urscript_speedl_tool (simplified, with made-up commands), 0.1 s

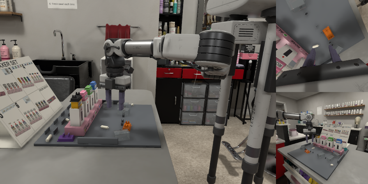R -83 271 783, 0 100 0, 90 0 -44, 44. Base. Camera 379, 1 26 96, 100 -2 0

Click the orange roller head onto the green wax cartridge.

speedl(in_tool([0.053, 0.107, 0.116, 0.01, -0.02, -0.93]), a=5)
rq_move(152)
set_base([0.000, 0.000, 0.00])
